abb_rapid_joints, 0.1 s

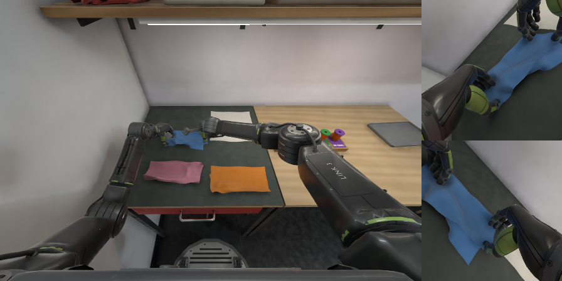R joints 75 5 -102 59 -137 45 -115, 630 39 837, 9 2 -100, 97 24 9, 38, tips 15 21 123, 21 74 125, 4 75 125, -12 75 121, -28 77 109. L joints 30 15 -10 81 24 -65 -7, 612 220 837, 10 -3 -99, -96 25 -11, 34, tips 15 -24 123, 21 -72 125, 4 -73 125, -13 -73 122, -27 -75 109. Torso joints 447. Base. Head 0 49. Camera 101 1 1414, 66 0 -75, 0 -100 0
T_ROB_R: MoveAbsJ [75.0,4.9,-101.9,59.1,-136.5,45.1,-114.9], vmax, fine, tool0;
T_ROB_R: g_MoveTo 38.4;
T_ROB_R: Set_thumb [15.2,21.0,123.3];
T_ROB_R: Set_index [21.0,74.3,125.4];
T_ROB_R: Set_middle [4.2,74.6,125.0];
T_ROB_R: Set_ring [-12.3,74.8,121.4];
T_ROB_R: Set_little [-27.7,77.1,109.5];
T_ROB_L: MoveAbsJ [29.8,14.9,-10.2,80.6,24.0,-64.9,-7.1], vmax, fine, tool0;
T_ROB_L: g_MoveTo 33.7;
T_ROB_L: Set_thumb [15.2,-24.0,123.4];
T_ROB_L: Set_index [21.1,-72.3,125.1];
T_ROB_L: Set_middle [4.0,-73.1,125.3];
T_ROB_L: Set_ring [-12.7,-73.0,121.6];
T_ROB_L: Set_little [-27.4,-74.9,109.4];
Set_torso [447.3];
Set_base [0.0,0.0,0.0];
Set_head [-0.1,48.7];

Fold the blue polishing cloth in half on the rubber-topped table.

T_ROB_R: MoveAbsJ [74.9,3.9,-101.9,56.9,-134.5,44.8,-117.0], vmax, fine, tool0;
T_ROB_R: g_MoveTo 51.3;
T_ROB_R: Set_thumb [15.1,9.6,124.3];
T_ROB_R: Set_index [21.0,76.0,125.4];
T_ROB_R: Set_middle [4.2,76.8,124.9];
T_ROB_R: Set_ring [-12.3,76.9,121.3];
T_ROB_R: Set_little [-27.6,78.9,109.4];
T_ROB_L: MoveAbsJ [30.6,14.6,-10.5,79.3,23.7,-65.4,-7.1], vmax, fine, tool0;
T_ROB_L: g_MoveTo 48.2;
T_ROB_L: Set_thumb [15.2,-10.3,124.4];
T_ROB_L: Set_index [21.1,-73.9,125.1];
T_ROB_L: Set_middle [4.0,-74.8,125.1];
T_ROB_L: Set_ring [-12.6,-74.7,121.1];
T_ROB_L: Set_little [-27.4,-76.4,109.3];
Set_base [-0.2,0.0,0.0];
